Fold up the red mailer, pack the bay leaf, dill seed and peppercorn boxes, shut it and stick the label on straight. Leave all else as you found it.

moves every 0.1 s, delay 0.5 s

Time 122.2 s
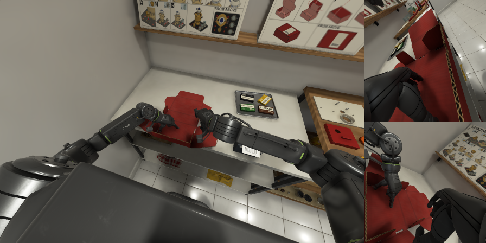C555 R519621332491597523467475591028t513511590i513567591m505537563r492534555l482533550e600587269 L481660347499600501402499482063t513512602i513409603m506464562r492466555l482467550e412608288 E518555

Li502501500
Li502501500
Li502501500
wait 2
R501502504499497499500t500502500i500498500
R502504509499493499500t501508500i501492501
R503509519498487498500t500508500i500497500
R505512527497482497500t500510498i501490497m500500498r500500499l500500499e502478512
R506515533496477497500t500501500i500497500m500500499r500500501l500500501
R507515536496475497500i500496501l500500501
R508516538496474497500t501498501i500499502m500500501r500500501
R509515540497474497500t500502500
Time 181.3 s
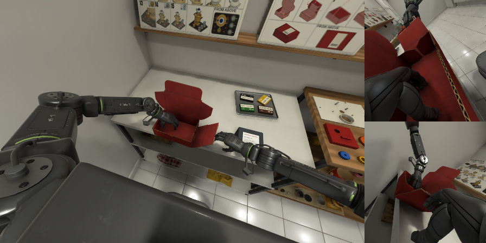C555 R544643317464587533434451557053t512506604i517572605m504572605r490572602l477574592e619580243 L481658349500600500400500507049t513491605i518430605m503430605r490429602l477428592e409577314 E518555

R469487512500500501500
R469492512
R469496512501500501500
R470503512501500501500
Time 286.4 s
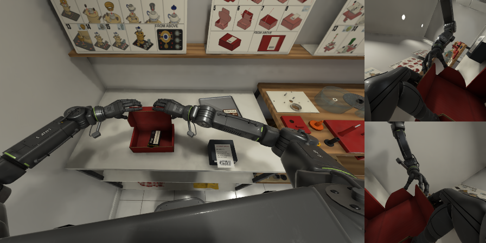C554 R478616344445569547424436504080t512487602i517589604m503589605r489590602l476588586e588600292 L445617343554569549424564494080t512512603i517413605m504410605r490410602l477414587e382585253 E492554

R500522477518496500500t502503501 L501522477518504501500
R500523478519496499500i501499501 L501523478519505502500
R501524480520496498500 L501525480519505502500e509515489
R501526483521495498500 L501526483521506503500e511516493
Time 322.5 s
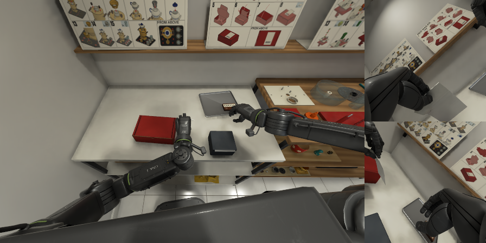C554 R559621342487595528462469587017t512525604i518554605m503554605r489555603l477557592e625556264 L505623340501564577499577436000t513466603i517457605m504456604r489460602l477459592e434621261 E492554

R481502503501495500500 L480500502500501500500
R463504507501491501500 L462501505500502500500
R449505511502487501500 L447502507500504500500e450488493
R437506513502484502500 L435502509500504500500e439482490
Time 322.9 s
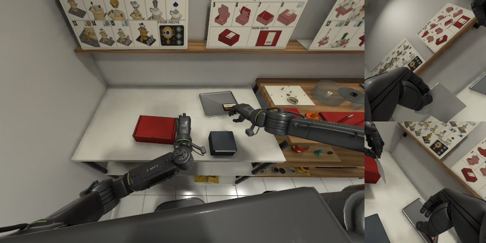C554 R559621342487595528462469587017t512525604i518554605m503554605r489555603l477557592e625556263 L505623340501564577499577436000t513466603i517457605m504456604r489460602l477459592e434621261 E492554

R430507515502482502500 L429502510501504500500e435476487
R427508515502481502500 L430504509501504500500e440475485
R426508515502481502500 L436508508501504500500e449476484
R426508514503481502500 L452514503e464483484
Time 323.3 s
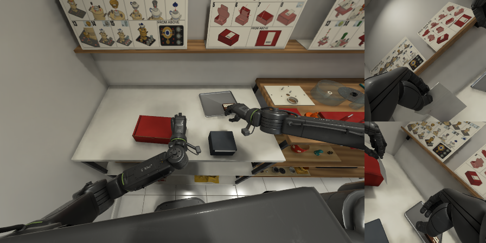C554 R551622344485595528455468584017t512525604i518554605m503554605r489555603l477557592e622556271 L496623341502565576498576435000t513466603i517457605m504456604r489460602l477459592e425620259 E492554

R426507515503481503500 L468520499500502500500
R426507515503481503500 L482524493
R427507516503481503500 L491526489
R428508515502481502500 L496526486
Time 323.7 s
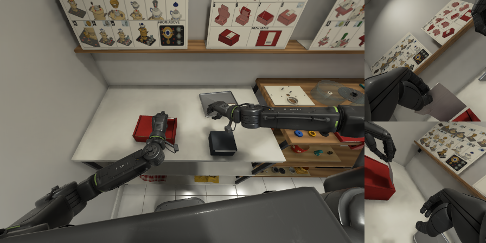C554 R530625349478594526441466573017t512525604i518554605m503554605r489555603l477557592e613558289 L476625344506564576495577436000t513466603i517457605m504456604r489460602l477459592e407613255 E492554

R431507514503482502500 L498524486
R443505512502485502500 L499522486
R456503509502489502500 L499520488
R474502505501493501500 L500516490
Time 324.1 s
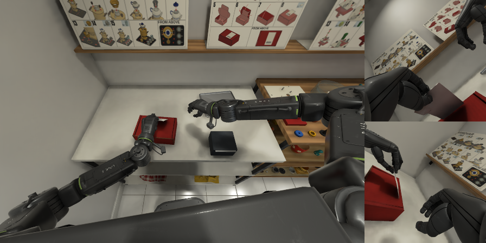C554 R508627354470593523428462559017t512525604i518554605m503554605r489555603l477557592e598561303 L468631343507564576494577436000t513466603i517457605m504456604r489460602l477459592e402611250 E492554

L500512492
hold
R499499500
hold
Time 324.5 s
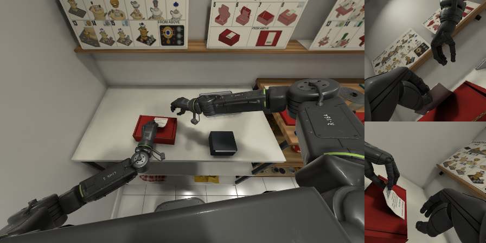C554 R489629358465592519420460545017t512525604i518554605m503554605r489555603l477557592e583564312 L467639339508564576494577436000t513466603i517457605m504456604r489460602l477459592e403613246 E492554

L500500499
hold
hold
hold
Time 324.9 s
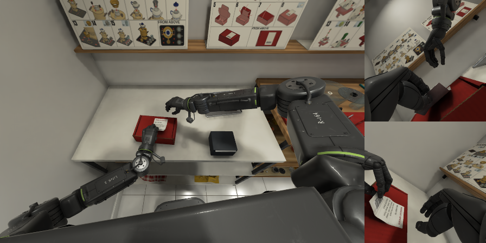C554 R485630359464592518419460542017t512525604i518554605m503554605r489555603l477557592e580564314 L467642338507564576494577436000t513466603i517457605m504456604r489460602l477459592e403614245 E492554

hold
R501500499
hold
L501499499
R501499499
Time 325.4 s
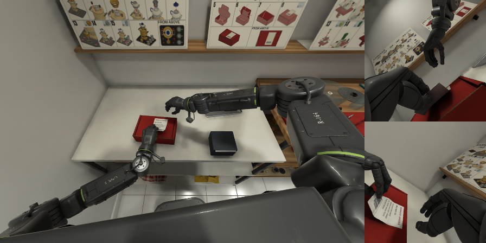C554 R485630359464592518419460542017t512525604i518554605m503554605r489555603l477557592e580564314 L467642337507564576494577436000t513466603i517457605m504456604r489460602l477459592e403614245 E492554

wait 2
R494503500500498500500
R486509500500495500500
R472518502500490500500
R460525503501486500500 L500500500
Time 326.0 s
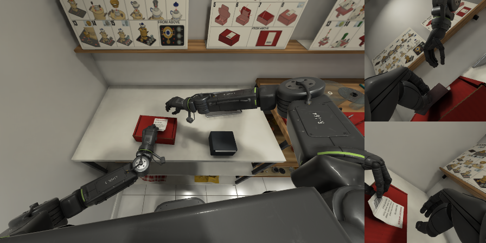C554 R486630359464592519419460542017t512525604i518554605m503554605r489555603l477557592e580564314 L467642337507564576494577436000t513466603i517457605m504456604r489460602l477459592e403614245 E492554

R456529503501485500500
R459529503501487500500
R470526501500491500500
R480522500 Li499508497m500502500r500501500
R489517499
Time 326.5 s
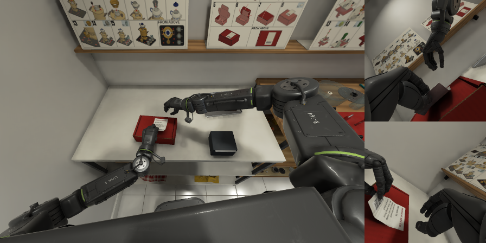C554 R481633360463592516416460537017t512525604i518554605m503554605r489555603l477557592e572567316 L467642338507564576494577436000t513466603i517457605m504456604r489460602l477459592e403614245 E492554

R495514499
R498509499
R500506499
R500505499t500497500
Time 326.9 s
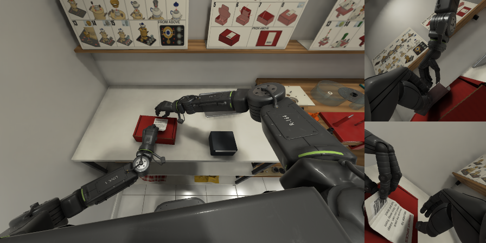C554 R469642360461592511412460526017t512525604i518554605m503554605r489555603l477557592e559574317 L468642338507564576494577436000t513466603i517457605m504456604r489460602l477459592e404614245 E492554

Rt500496501
R499504500
Rt500494502
Rt500493502
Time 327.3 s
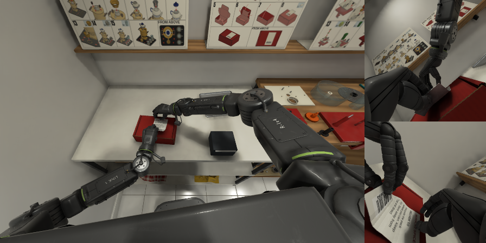C554 R467646361461592511412460525014t513527604i518554605m503554605r489555603l477557592e557577316 L467642338507564576494577436000t513466604i517458605m504456605r489461602l477459592e404614245 E492554

Rt499492502
Rt499491502 Lt501494499i500506498m500502499r500501500
Rt499490502 Lt500498499i500502499m500501499r500501500
Rt499489503 Lt500501500i500499500m500499500r500499500l500499500
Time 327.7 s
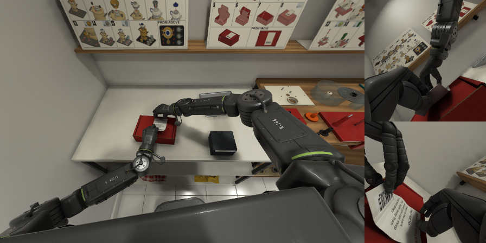C554 R467646361461592511412460525013t513528603i518554605m503554605r489555603l477557592e556577317 L467642338507564576494577436000t512466604i517458605m504456605r489461602l477459592e403614246 E492554

Li500499500m500498500r500498500l500498500
Rt498488503 Lt500502500i500498500m500497500r500497500l500497500
Lt500503500i500497500m500497500r500496500l500497500
Rt498487502 Lt500507500i500492500m500493500r500492500l500494500
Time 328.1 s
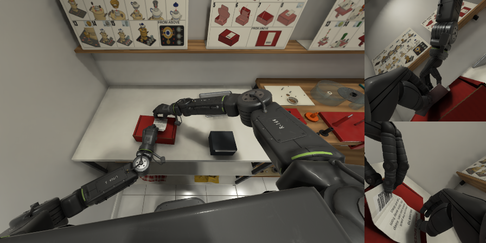C554 R467646361461592511412460525013t513528603i518554605m503554605r489555603l477557592e556577317 L467642338507564576494577436000t512466604i517457605m504456605r489462602l477459592e403614246 E492554

Rt498486502 Lt500510500i500490500m500492500r500486501l500486500
Lt500511500r500489500l500488500
Rt498485502 Lt500509500i501496500r500492500
L500500499r500497500
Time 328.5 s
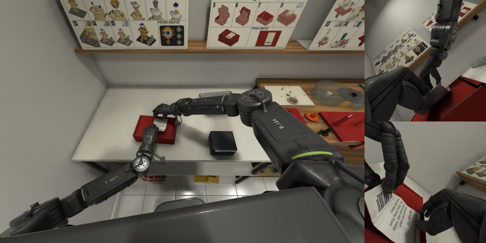C554 R467646361461592511412460525014t513527604i518554605m503554605r489555603l477557592e556577317 L467642338507564576494577436001t512468604i517455605m504454605r489459602l477457592e403614246 E492554

Rt498484502 L499500494
L499500488
Rt497483501 L498501479t500501500e492497490
Rt496483501 L497501471t500499501e490496486
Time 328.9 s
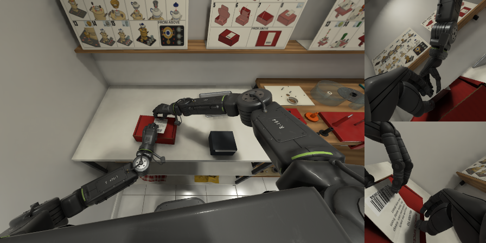C554 R467646361461592511412460525014t513527604i518554605m503554605r489555603l477557592e556576317 L467642338507564576494577436021t513479604i517446605m504446605r489446602l477444592e404614246 E492554

L495501470t500495501
L492501474
Rt497483502 L494501481t500495500
L496500490
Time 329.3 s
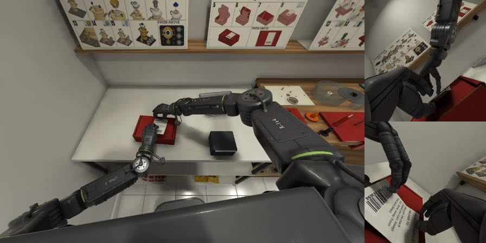C554 R467646361461592511412460525015t514526604i518554605m503554605r489555603l477557592e556576317 L467642335507564576494577436023t513482604i518446605m503446605r489445602l477443592e403614244 E492554

hold
hold
Rt497482501
hold
